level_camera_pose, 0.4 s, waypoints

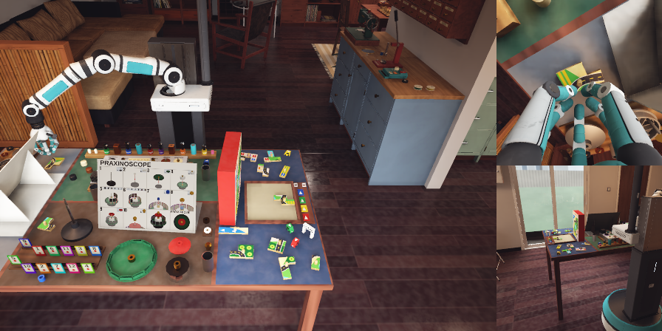R -1028 1020 1442, 0 100 0, -98 1 -19, 22, tips 0 -19 147, 18 -6 147, 11 15 147, -11 15 147, -18 -6 147. Base. Camera 1880, 1 60 80, 100 -2 0
R243755610500600500402501481022t500500500i500500500m500500500r500500500l500500500 B500500500

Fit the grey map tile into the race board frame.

R244765610500600500402500480022
